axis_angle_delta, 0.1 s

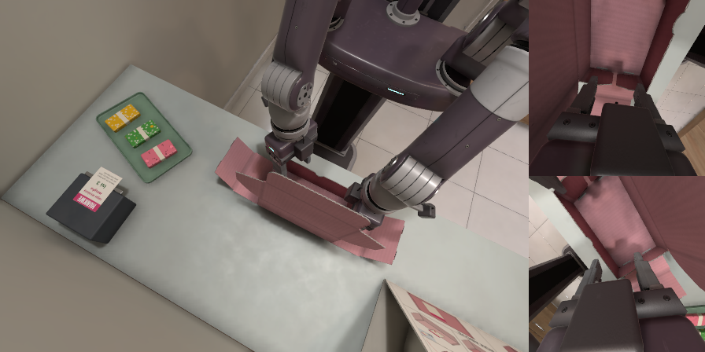R 437 -64 962, 6 26 -96, 92 -39 -5, 60. L 461 103 930, 0 1 -100, -100 -1 0, 67. Base. Camera 687 -45 1488, -35 -12 -93, -47 88 7

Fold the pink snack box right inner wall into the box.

right position: 0.3 -3.1 0.2; rotation: -0.20 0.16 -0.97 9.8
left position: 0.1 -0.1 -0.7; rotation: -0.88 -0.41 0.23 0.3; gripper: 6.7
base: 0.0 0.0 0.0
